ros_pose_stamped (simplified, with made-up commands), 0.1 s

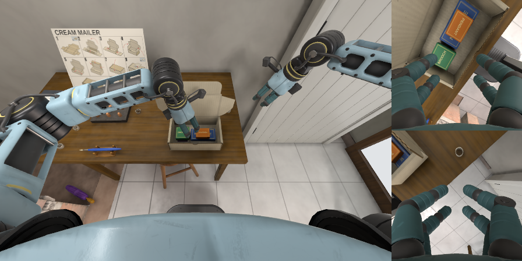R 517 -250 179, 20 23 -95, 75 -66 0, 20, tips 19 -19 130, 19 17 130, -19 16 130, -19 -16 130. L 416 32 146, 9 -14 -99, -86 -51 -1, 54, tips 19 35 131, 19 -35 131, -19 -35 131, -19 35 131. Base. Head 0 58. Camera 123 -1 580, 53 0 -85, 0 -100 0
right_pose: {position: {x: 0.5168, y: -0.2500, z: 0.1787}, orientation: {x: -0.899, y: -0.410, z: -0.143, w: 0.064}}
right_gripper: {position: 0.0198}
right_thumb: {thumb_x: 0.0185, thumb_y: -0.0194, thumb_z: 0.1301}
right_index: {index_x: 0.0186, index_y: 0.0166, index_z: 0.1296}
right_middle: {middle_x: -0.0186, middle_y: 0.0165, middle_z: 0.1296}
right_ring: {ring_x: -0.0186, ring_y: -0.0165, ring_z: 0.1296}
left_pose: {position: {x: 0.4158, y: 0.0323, z: 0.1455}, orientation: {x: 0.865, y: -0.494, z: 0.076, w: 0.040}}
left_gripper: {position: 0.0543}
left_thumb: {thumb_x: 0.0187, thumb_y: 0.0353, thumb_z: 0.1307}
left_index: {index_x: 0.0186, index_y: -0.0353, index_z: 0.1311}
left_middle: {middle_x: -0.0186, middle_y: -0.0354, middle_z: 0.1311}
left_ring: {ring_x: -0.0186, ring_y: 0.0353, ring_z: 0.1312}
base: {forward: 0.0000, left: 0.0000, turn_left: 0.000}
head: {pan: 0.001, tilt: 1.012}

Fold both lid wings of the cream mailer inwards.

right_pose: {position: {x: 0.5054, y: -0.1952, z: 0.1919}, orientation: {x: -0.863, y: -0.478, z: -0.144, w: 0.082}}
right_gripper: {position: 0.0282}
right_thumb: {thumb_x: 0.0185, thumb_y: -0.0224, thumb_z: 0.1311}
right_index: {index_x: 0.0186, index_y: 0.0221, index_z: 0.1313}
right_middle: {middle_x: -0.0186, middle_y: 0.0220, middle_z: 0.1313}
right_ring: {ring_x: -0.0186, ring_y: -0.0220, ring_z: 0.1313}
left_pose: {position: {x: 0.4205, y: 0.0974, z: 0.1699}, orientation: {x: 0.968, y: -0.236, z: 0.083, w: 0.017}}
left_gripper: {position: 0.0546}
left_thumb: {thumb_x: 0.0187, thumb_y: 0.0350, thumb_z: 0.1307}
left_index: {index_x: 0.0186, index_y: -0.0362, index_z: 0.1312}
left_middle: {middle_x: -0.0186, middle_y: -0.0363, middle_z: 0.1311}
left_ring: {ring_x: -0.0186, ring_y: 0.0354, ring_z: 0.1312}
base: {forward: 0.0000, left: 0.0001, turn_left: 0.000}
head: {pan: -0.001, tilt: 1.010}
